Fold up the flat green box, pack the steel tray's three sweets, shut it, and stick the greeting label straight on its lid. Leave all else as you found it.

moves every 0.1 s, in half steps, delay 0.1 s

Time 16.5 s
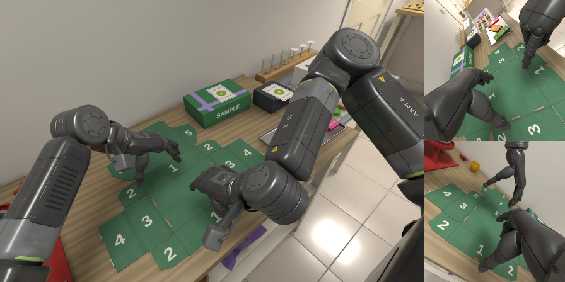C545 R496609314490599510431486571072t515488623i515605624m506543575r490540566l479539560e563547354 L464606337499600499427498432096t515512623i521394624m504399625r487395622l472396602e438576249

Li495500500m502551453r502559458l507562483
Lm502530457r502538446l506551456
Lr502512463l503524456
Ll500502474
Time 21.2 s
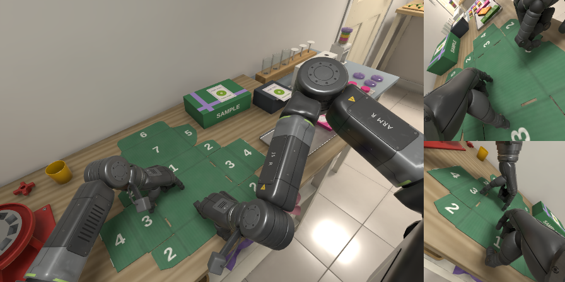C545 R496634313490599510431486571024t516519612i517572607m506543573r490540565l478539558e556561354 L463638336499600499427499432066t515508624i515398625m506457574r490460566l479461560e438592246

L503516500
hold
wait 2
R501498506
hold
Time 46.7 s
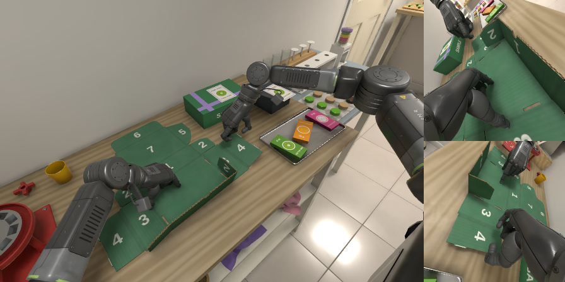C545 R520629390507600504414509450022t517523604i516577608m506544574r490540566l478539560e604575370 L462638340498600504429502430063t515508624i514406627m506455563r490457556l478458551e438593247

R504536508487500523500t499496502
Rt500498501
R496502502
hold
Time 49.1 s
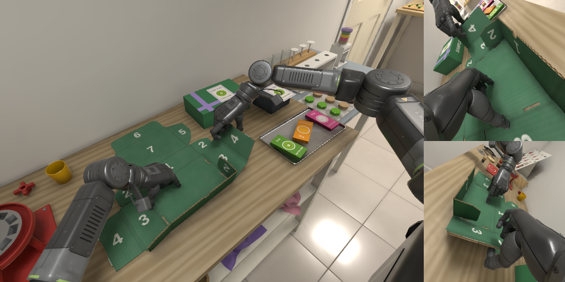C545 R507619380488599493414486451029t516516607i516577608m506544574r490540566l478539560e603576370 L462638340498600504429502430063t515509624i514406627m506455563r490457556l478458551e438594247

R424454435t500500499e450470495
R419474431e443480494
R423488436e442482491
R443498453499500502500
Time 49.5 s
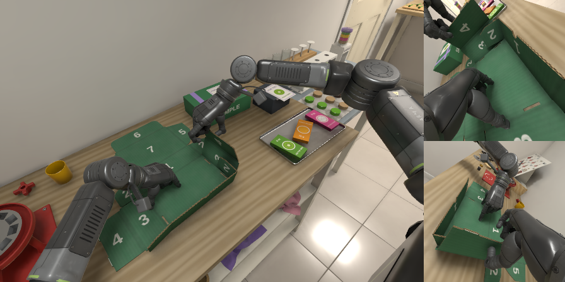C545 R492611366489599493414487451029t516517607i516577608m506544574r490540566l478539560e593569369 L462638340498600504428502430063t515509624i514406627m506455563r490457556l478458551e438593247

R468496479
R500478518
R516454552
R512460580500504500500
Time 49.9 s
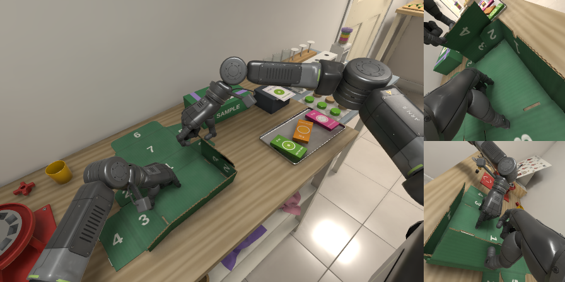C545 R487607364488599493414486451029t516517607i516577608m506544574r490540566l478539560e587568368 L462638340498600504428502430063t515508624i514406627m506455563r490457556l478458551e438593247

R496486590500508500500
R482512594500510500500t500499500e457506493
R476526592500510500500e446514490
R485548581
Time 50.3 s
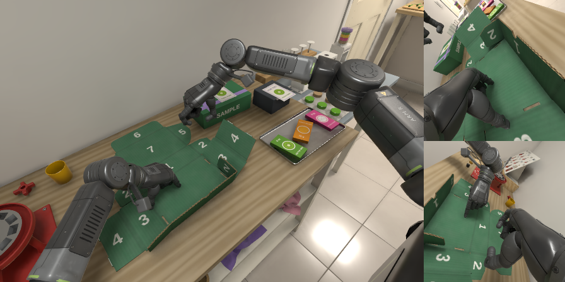C545 R487605380487599493412485455029t516517607i516577608m506544574r490540566l478539560e583568368 L462638340498600504429502430063t515508624i514406627m506455563r490457556l478458551e438593247

R496572564
R509588546501496498500
R516592531501492498500
R519596524500490500500
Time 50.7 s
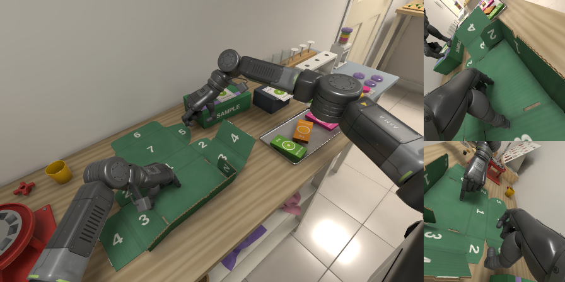C545 R486620394488599493412486455029t516516607i516577608m506544574r490540566l478539560e574576366 L462638340498600504428502430063t516508624i514406627m506455563r490457556l478458551e438594247

R521590522500492500500e487544494
R511560515500494500500
R503522505
hold
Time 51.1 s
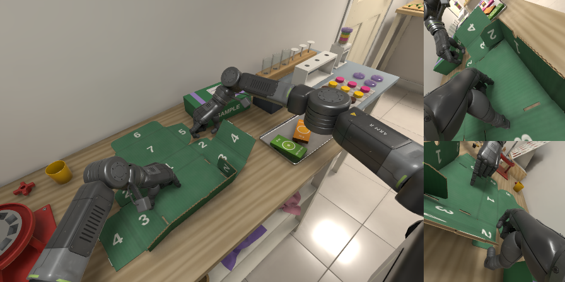C545 R490634397488599492414486451029t516516607i516577608m506544574r490540566l478539560e571585365 L462638340498600504428502430063t516509624i514406627m506455563r490457556l478458551e438593247

hold
hold
hold
R499522502
R499542502
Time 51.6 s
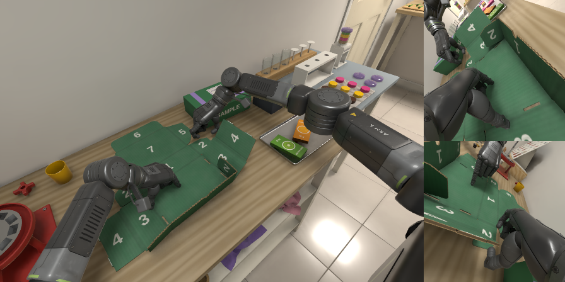C545 R490634397488599493414486451029t516516607i516577608m506544574r490540566l478539560e571585365 L462638340498600504428502430063t516508624i514406627m506455563r490457556l478458551e438593247

R497546500
R493528499
R489514494
R488506490
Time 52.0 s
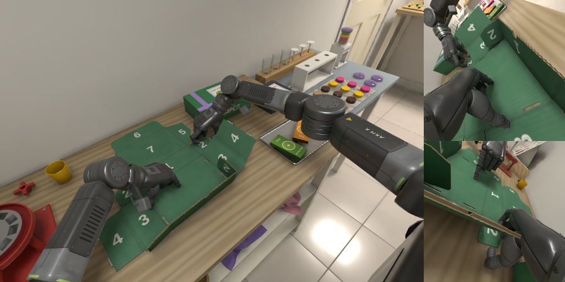C545 R489641397488599492414486451029t516516607i516577608m506544574r490540566l478539560e570589364 L462638340498600504428502430063t516509624i514406627m506455563r490457556l478458551e438593247

R486502489
R485502490t501501500
hold
R488502490500500500500
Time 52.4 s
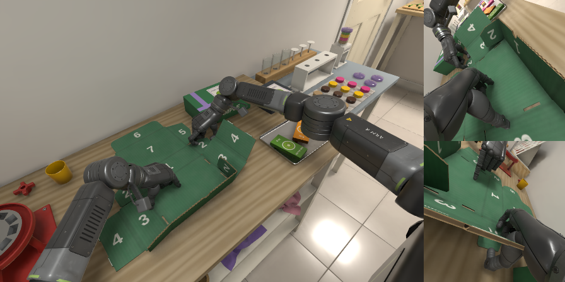C545 R488642396488599493414486451031t515515607i516577608m506544574r490540566l478539560e569589364 L462638340498600504428502430063t516509624i514406627m506455563r490457556l478458551e438593247

R488496490502500494500t501503499
R486488489506500489500
R482478488510500482500t502504498
R478470482512500479500t502505497
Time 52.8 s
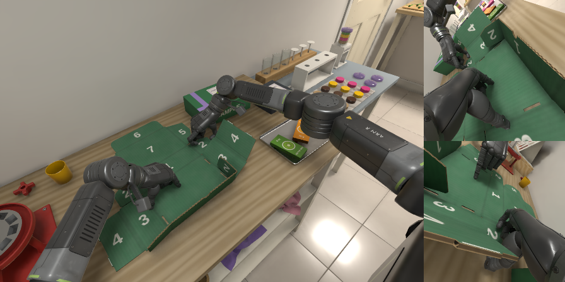C545 R488640395494600496413493451032t515514608i516577608m506544574r490540566l478539560e569587364 L462638340498600505428502430063t516509624i514407627m506455563r490457556l478458551e438594246

R472466477514500473500
R466468472514500470500t502506497
R458472466515500469500t502506496
R461478465514500473500t502507496
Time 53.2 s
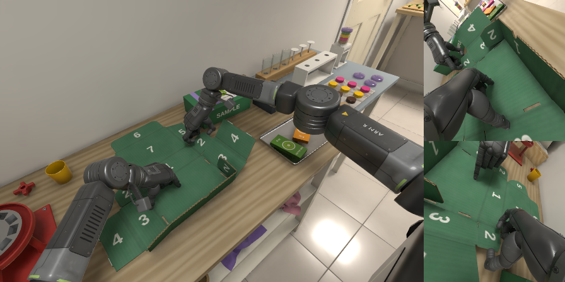C545 R486633393513599507414514451031t515514608i516577608m506544574r490540566l478539560e561580361 L462638340498600505428502430063t515509624i514407627m506455563r490457556l478458551e438594246

R484474484504498493500e485474490
R512478510491500514500t502506497
R538500536483502527500
R544522544480502533500t500497501
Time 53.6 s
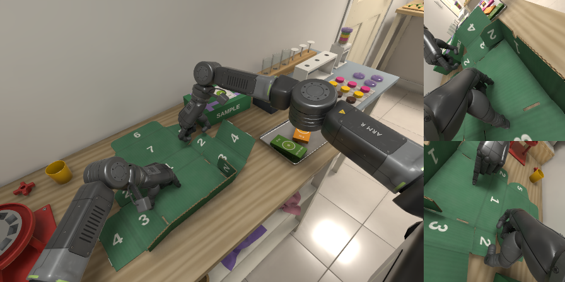C545 R485628392514599508414516451024t517521605i516577608m506544574r490540566l478539560e557575358 L462638340498600504429501430063t515508624i514406627m506455563r490457556l478458551e438593247

R533544532480500533500t499495502
R516546516483500530500
R503530505489500520500
hold
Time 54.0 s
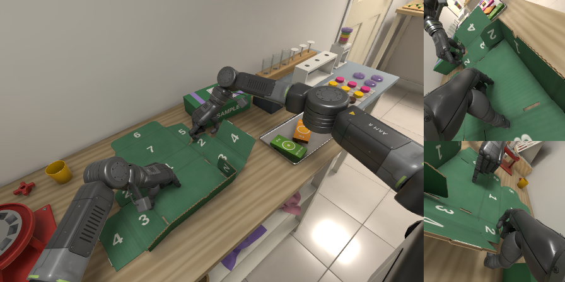C545 R490636397492600495413491451028t516517606i516577608m506544574r490540566l478539560e569583365 L462638340498600504429502430063t515508624i514406627m506455563r490457556l478458551e438594247

hold
hold
R499502502
R496510499499500502500
R488526493496500505500
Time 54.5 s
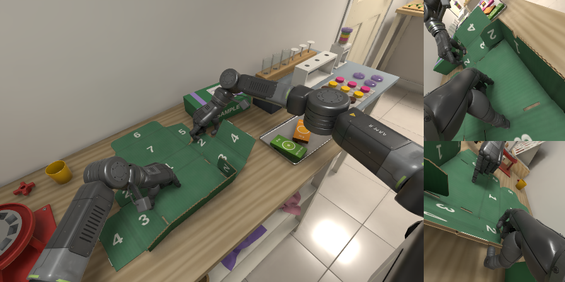C545 R490636397491599495414489451028t516517607i516577608m506544574r490540566l478539560e571585365 L462638340498600504429502430063t516508624i514406627m506455563r490457556l478458551e438593247

R479530485495500506500
R469516475496500507500
R463486469496500507500
R464456468e497474500
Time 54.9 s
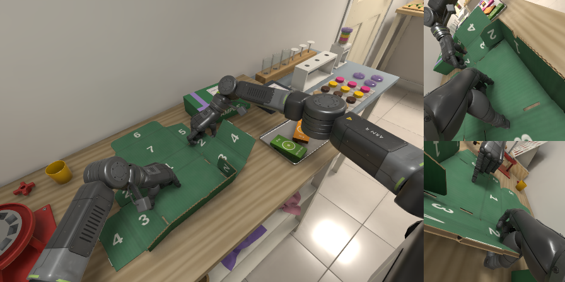C545 R486640394487599492414485451028t516517607i516577608m506544574r490540566l478539560e570589364 L462638340498600504429502430063t516508624i514406627m506455563r490457556l478458551e438593247

R460442467
R452450461
R447474454
R443492453
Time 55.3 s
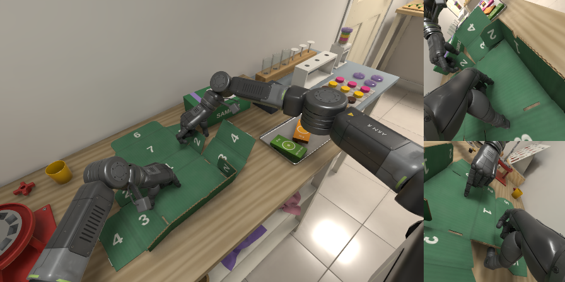C545 R479632388485598491414483451029t516517607i516577608m506544574r490540566l478539560e568584364 L462638340498600504428502430063t516508624i514406627m506455563r490457556l478458551e438593247

R448512457t499500500
R451528459
R463540469499500502500
R475542480498500506500
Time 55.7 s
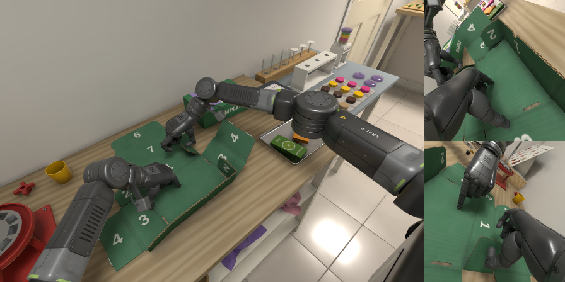C545 R467632377485598491414483451029t516516607i516577608m506544574r490540566l478539560e561585360 L462638340498600504428501430063t516508624i514406627m506455563r490457556l478458551e438593247

R488536490498500506500e497520497
R493528496497500503500e495512496
R506496508500500500500t501500500e503492505
R522450523502500494500
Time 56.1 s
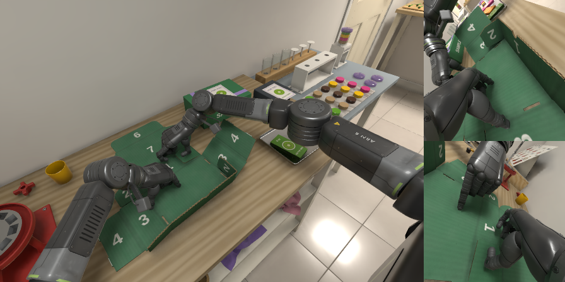C545 R464639374482598490415479451029t515517607i516577608m506544574r490540566l478539560e559588359 L462638340498600504428502430063t516508624i514406627m506455563r490457556l478458551e438593247

R541414539504500493500
R554404547504500493500
R548430539504500493500
R526464522
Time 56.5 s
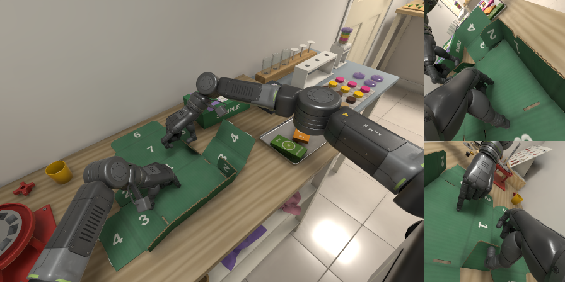C545 R469627379486599492414483451029t516517607i516577608m506544574r490540566l478539560e564580362 L462638340498600504428501430063t516508624i514406627m506455563r490457556l478458551e438593247

hold
hold
R497500503
hold
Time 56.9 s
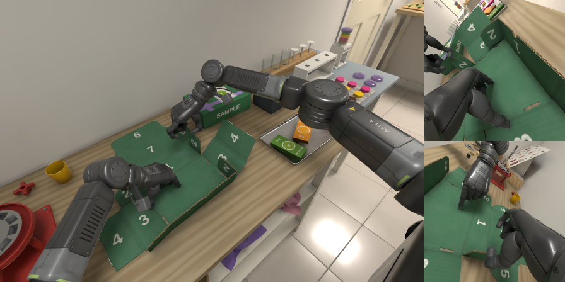C545 R475620383488599493414486451029t516517607i516577608m506544574r490540566l478539560e565577363 L462638340498600504429502430063t516508624i514406627m506455563r490457556l478458551e438593247

hold
hold
R510480475501506498500t499497502i499503502e541472516 L499498494t500480502i501509501
R522462445502514494500t499492509i499508510 L499458492497498497500t500479503i501511502
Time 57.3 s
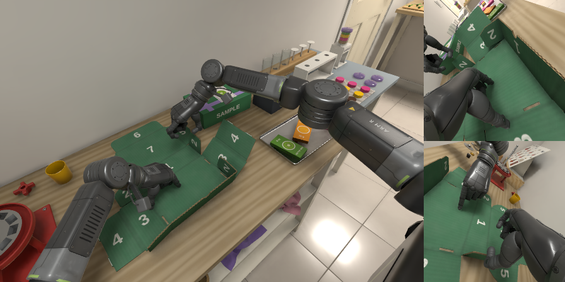C545 R475620383488599493414486451029t516517607i516577608m506544574r490540566l478539560e565577363 L462638340498600504428502430063t515508624i514406627m506455563r490457556l478458551e438593247

R528464419503522490500t499489515i499510517 L498426483500486497500t500482502
R525482404505528488500t498485514i500514514 L497412469501472498500t500492500i501503500e482452459
R523494397503532487500t499483508i500516506 L496422455498466499500
R519500399503534487500t503488503 L494434454497464497500t500514498i500484497m500501512r500503510l501503509
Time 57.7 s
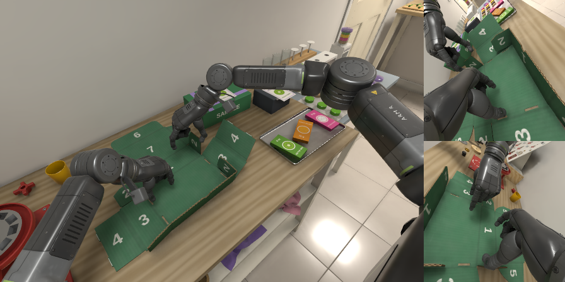C545 R479615370494600497407493463048t515504621i515590624m506544574r490540566l478539560e579567366 L461627337499600503435501424035t515487627i515418629m506455563r490457556l478458551e436587242

R515520409503532487500t502495501e498432480 L497448451498462496500t499513498i499486497
R511542421503528487500t500498500e482438475 L499458442500462497500t500511498
R508570450502520491500 L508476424498464499500i500499499
R505586475 L515492409498468499500i500499500
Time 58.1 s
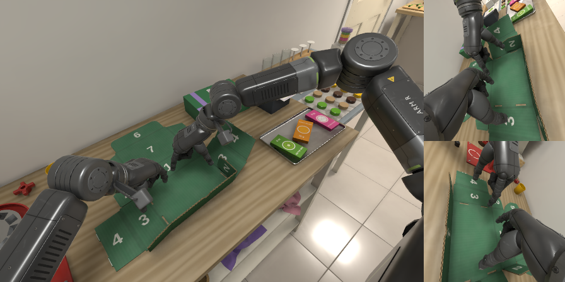C545 R482619352502600500401502484065t516492624i515602625m506544574r490540566l478539560e580553363 L460616326500600502457501410052t515498625i515406626m506457574r490460565l479461559e432581230

R505578494 L521506411498474499500t500492501i500507501m500500499r500500499l500499499
R503542500 L515504447500484500500t500501500i500501500m500500499r500500501l500499500
R502510501 Lt500497500i500501500r500500501
Lt500493500i500505500m500500498r500500498l500500499
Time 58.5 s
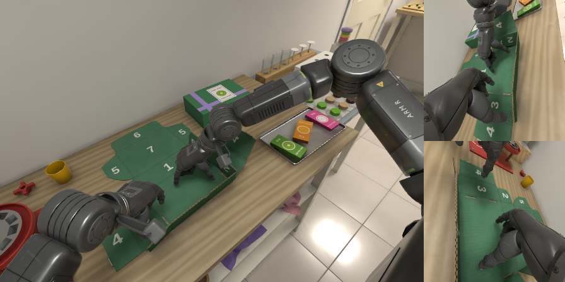C545 R482633348504600501401504488066t515492624i515602625m506544574r490540566l478539560e577556363 L463615310500600502475502403047t515495625i515409626m506456574r490460565l479461559e432580214

L502500501t501485500i501513501m500500497l501500497
R503498500 Lt500505499i500498499m500500501r500500501l500500501
R504500498 L504498495500498500500r500500502l500500502
R504512498 L510500475499494502500l500500502
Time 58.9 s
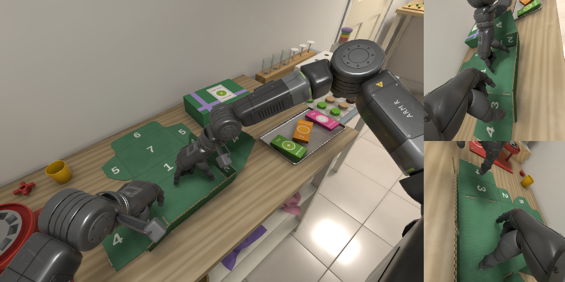C545 R482633349504600501401504488066t515492624i515602625m506544574r490540566l478539560e577556363 L463615311500600501475501403036t516487625i515416627m506456572r490460564l479461558e432580214

R507526498 L516504449497486500500
R505530497 L520508423497480500500t500501500
R504524498 L522514407498476499500
R501522498 L522522404500476500500i500501500
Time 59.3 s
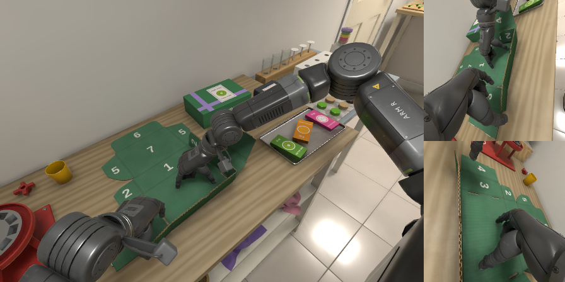C545 R483638348504600500401504488066t515492624i515602625m506544574r490540566l478539560e576558363 L466617299500600500486500401052t515499624i515407625m506456574r490460566l479461560e432580206

R503524500i500501500 L519534414500476500500
R504526501 L507552454
L492570491498494499500
L483578514
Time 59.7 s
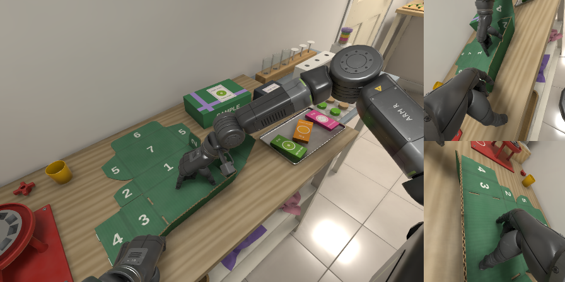C545 R483638348500600501401501488066t515492624i514602625m506544574r490540566l478539560e577559364 L469625285500600501499501400051t515498624i515408625m506456574r490460566l479461560e437582189

Ri502501500 L483574517
L490546512
L496518505
hold
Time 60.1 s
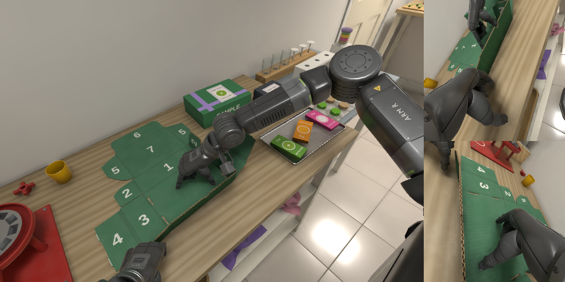C545 R483638348500600500401500488067t515491624i515601625m506544574r490540566l478539560e577559364 L467637287500600500499500400051t515498624i515408625m506456574r490460566l479461560e436586190

Ri502502499
hold
hold
Ri502504499 L499498504
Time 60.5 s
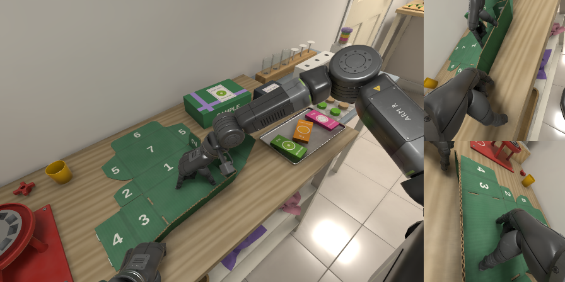C545 R483638348500600500401500489067t515490624i515600625m506544574r490540566l478539560e577559364 L466637287500600500499500400051t515498624i515408625m506456574r490460566l479461560e437586190

L499498507
Rt500502501 L498500509
Ri502504499
hold
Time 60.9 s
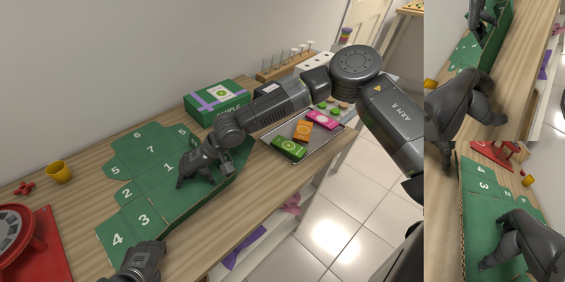C545 R483638348500600500401500489067t515491624i515601625m506544574r490540566l478539560e577559364 L466637288500600500499500400051t515498624i515408625m506456574r490460566l479461560e436586191

Rt499502500i502504499
hold
L495498506500498500500t500498500i500503498e497490503
R503526500 L471494523500490500500t500494494i500506494e494492516
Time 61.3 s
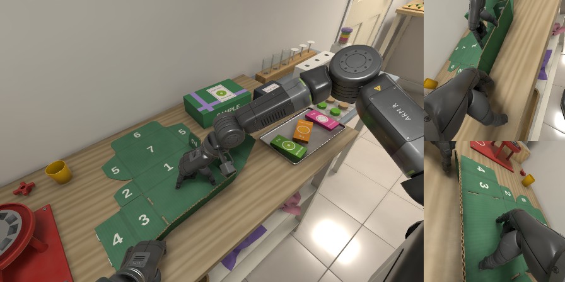C545 R483638348500600500401500489067t515491624i515602625m506544574r490540566l478539560e577559364 L466637288500600500499500400051t515498624i515408625m506456574r490460566l479461560e436586191

R503530500 L449488543500482500500t500493493i500506493
L450486567498478499500t500495493i500504492
L465486580500478500500t500496492i500503492
L488482586500480500500t500495491i500503492
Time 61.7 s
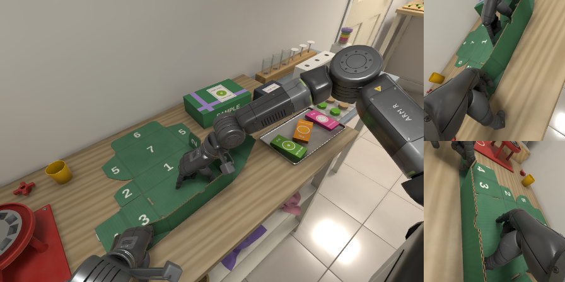C545 R483638348500600501401500489067t515491624i515602625m506544574r490540566l478539560e577559364 L459635295500600500509500400040t515491618i515417618m506456574r490460566l479461560e434586197

R503530500 L512480580500482500500t500495492i500504493
Rt499504500 L533480566500482500500t501495494i501504495
L542482550499484502500t501496497i501504498
Rt499505501 L543484536499488502500t501495498i501504499e501490565
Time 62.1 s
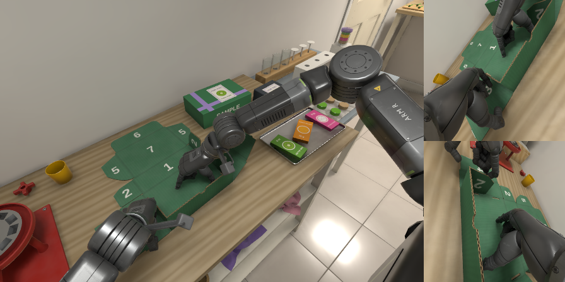C545 R483638348500600500401500489068t515490623i515602625m506544574r490540566l478539560e577559364 L461632311501600500523500403031t516485608i516422608m506456574r490460566l479461560e432586215

L541488526500492500500t501495500i501505500e502490551
Rt499505501 L536492516t500495500i500505500
Ri501502499 L530492511i500505500
L524494509t500502500i501505500
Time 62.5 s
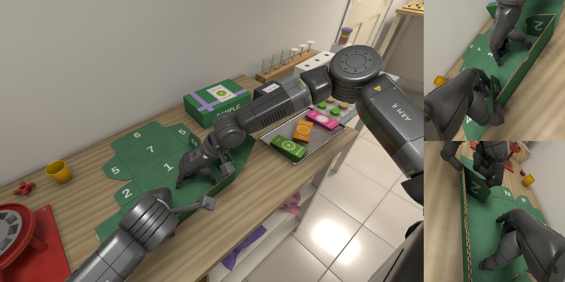C545 R483638348500600500401500489068t515491623i515603625m506544574r490540566l478539560e577559364 L469629316500600500529500404022t516480607i517428608m506456574r490460566l479461560e432585227

L521498509i501505500
L516502508i501505500
L515504507i501505500
Ri501500501 L513504506t500498499i500501499
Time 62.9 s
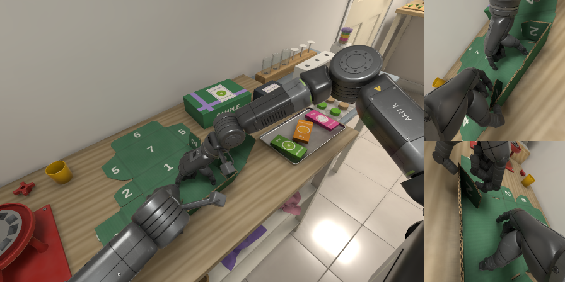C545 R483638348500600500401500489068t515491623i515604624m506544574r490540566l478539560e577559364 L474628318500600500529500404021t516481607i518434608m506456574r490460566l479461560e433585231

L512504505t500495499i500502498m500500498r500500498l500500498
L510504503m500500497r500500497
Ri502499500 L509504502t500495499i500503499m500500497r500500497l501500497
L507504504i500503500m500500497r500500497
